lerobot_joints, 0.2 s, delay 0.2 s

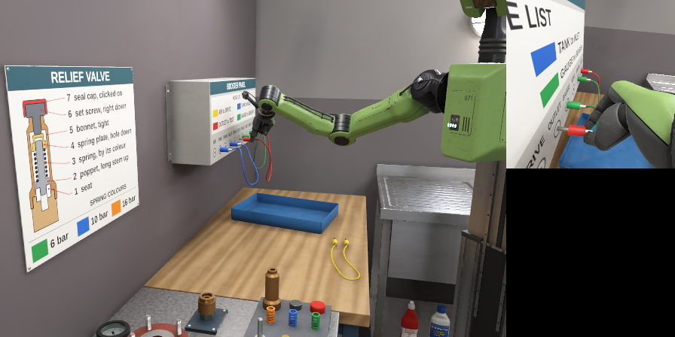R joints 30 57 83 -111 113, 442 -665 350, 31 -38 -87, -69 -72 7, 0, tips 11 36 124, 17 55 126, 7 45 65, -10 42 58. Torso joints 847. Base. Camera 1007 879 599, -34 -92 -22, -94 34 1
{"j1.pos": 30.1, "j2.pos": 56.9, "j3.pos": 83.0, "j4.pos": -111.4, "j5.pos": 113.2, "grip.pos": 0, "thumb_x.pos": 11.3, "thumb_y.pos": 36.3, "thumb_z.pos": 123.9, "index_x.pos": 16.8, "index_y.pos": 54.6, "index_z.pos": 125.7, "middle_x.pos": 6.9, "middle_y.pos": 45.0, "middle_z.pos": 64.8, "ring_x.pos": -10.1, "ring_y.pos": 42.1, "ring_z.pos": 57.8, "t1.pos": 847.4, "forward.pos": 0.0, "left.pos": 0.0, "turn_left.pos": 0.0}

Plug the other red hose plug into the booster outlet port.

{"j1.pos": 25.8, "j2.pos": 58.5, "j3.pos": 86.5, "j4.pos": -107.2, "j5.pos": 109.3, "grip.pos": 0, "thumb_x.pos": 16.1, "thumb_y.pos": 49.9, "thumb_z.pos": 119.8, "index_x.pos": 19.2, "index_y.pos": 38.9, "index_z.pos": 119.8, "middle_x.pos": 6.9, "middle_y.pos": 45.0, "middle_z.pos": 62.8, "ring_x.pos": -10.1, "ring_y.pos": 43.2, "ring_z.pos": 55.8, "t1.pos": 847.4, "forward.pos": -0.1, "left.pos": 0.0, "turn_left.pos": 0.0}
